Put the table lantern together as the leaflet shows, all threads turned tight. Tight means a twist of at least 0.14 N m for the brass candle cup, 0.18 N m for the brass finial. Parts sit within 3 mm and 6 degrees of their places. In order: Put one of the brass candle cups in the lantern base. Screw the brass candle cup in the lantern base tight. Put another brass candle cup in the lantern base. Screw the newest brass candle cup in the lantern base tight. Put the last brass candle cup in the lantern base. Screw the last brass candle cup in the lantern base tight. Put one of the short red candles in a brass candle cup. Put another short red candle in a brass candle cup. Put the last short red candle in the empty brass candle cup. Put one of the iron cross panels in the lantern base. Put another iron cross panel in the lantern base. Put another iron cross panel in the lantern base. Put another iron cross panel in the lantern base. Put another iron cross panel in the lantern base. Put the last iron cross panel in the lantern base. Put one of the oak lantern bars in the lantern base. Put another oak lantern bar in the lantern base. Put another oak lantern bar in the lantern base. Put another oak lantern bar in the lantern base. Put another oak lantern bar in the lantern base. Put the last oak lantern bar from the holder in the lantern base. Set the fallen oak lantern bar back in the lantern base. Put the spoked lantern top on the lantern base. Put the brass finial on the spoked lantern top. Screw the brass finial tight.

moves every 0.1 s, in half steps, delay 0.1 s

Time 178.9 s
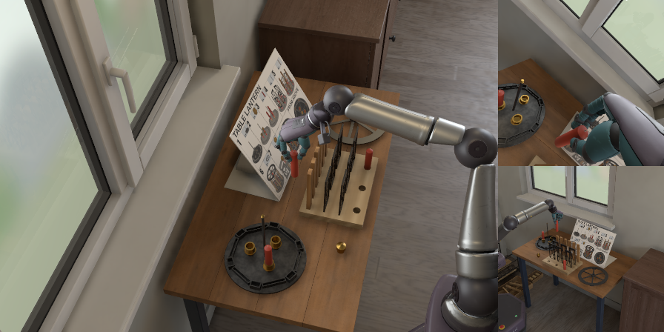C550 R513833535501600499400501507013t515531624i525557626m506561625r490543556l478542551e621791503

R395610398501398503500e373616548
R399610395499400502500e356612524
R406610398500406500500e351604499
R420604407500418500500e360594481
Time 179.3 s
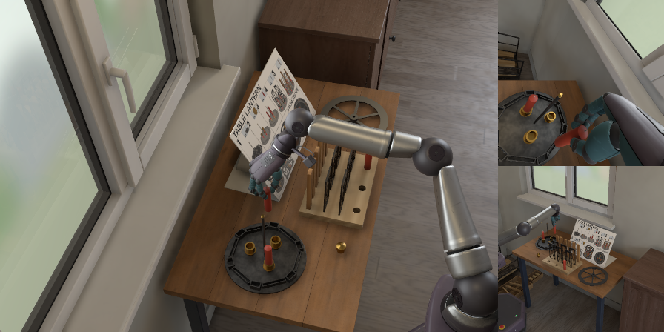C550 R494852519500600500415500448013t515531624i525557626m506561625r490543556l478542551e600811513

R443582431499440502500
R467556457499464502500
R486526480501482503500i497491496m500493497
R497510492502494501500
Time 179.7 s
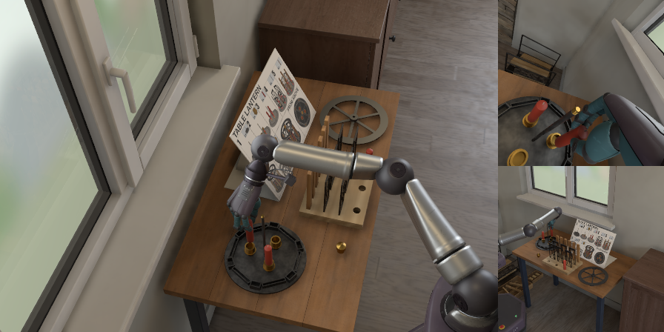C550 R482868505500600499443499418013t515531624i525557626m506561625r490543556l478542551e580824510

hold
hold
hold
R503500497
R505502498
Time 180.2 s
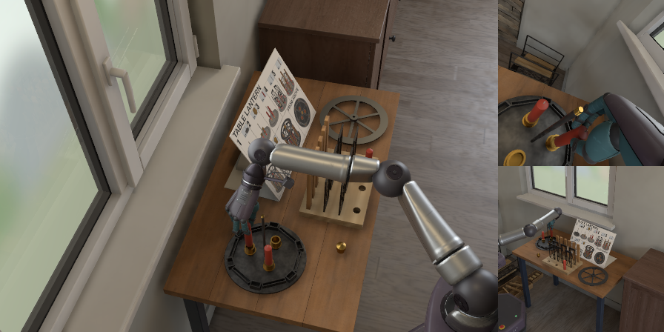C550 R481870505500600500445500417013t515531624i524557626m506561625r490543556l478542551e579825509

R505504498
R505504498501500498500
R505504498
R503506497
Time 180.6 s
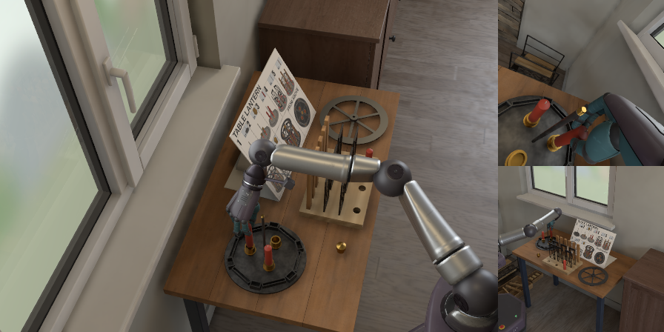C550 R482870504500600500445500417013t515531624i524557626m506561625r490543556l478542551e580825510

R503508499
R503512499
hold
hold
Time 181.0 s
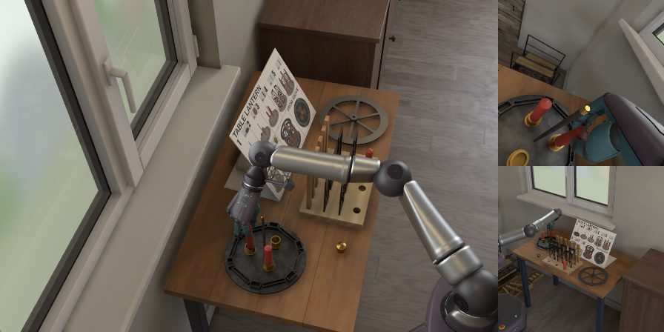C550 R482872504501600500445501417013t515531624i524557626m506561625r490543556l478542551e580826510

hold
R501494498
R501486498
R501484498
hold
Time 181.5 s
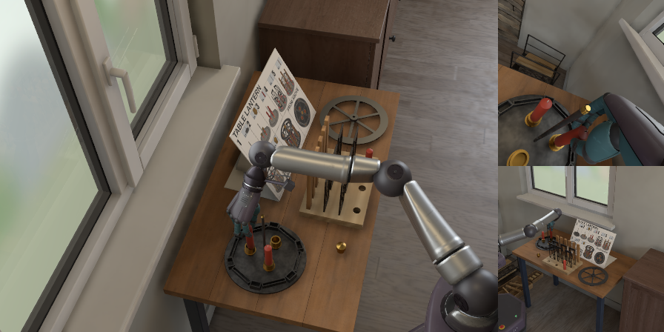C550 R482872504501600500445501417013t515531624i524557626m506561625r490543556l478542551e580825510

hold
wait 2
R500500500
hold
R498502499499500497500
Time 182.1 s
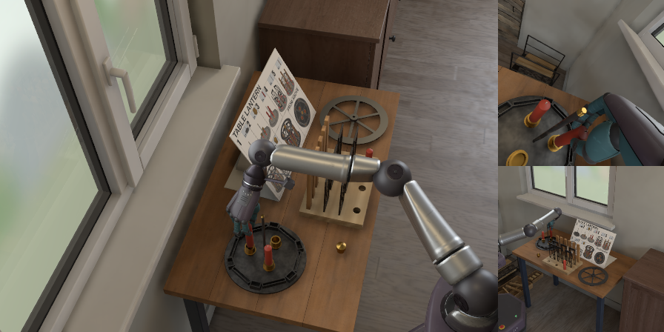C550 R482870504501600500445501417013t515531624i524557626m506561625r490543556l478542551e579825510

R499502497
R499502497
R501502498
R501506498
